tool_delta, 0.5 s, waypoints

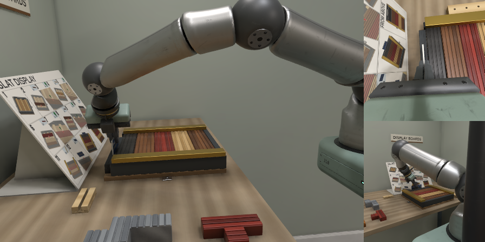R -205 229 759, -6 82 57, 100 0 10, 3. Base. Camera 1150, -1 23 97, 100 3 0

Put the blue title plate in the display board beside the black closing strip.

R500500500500500500515
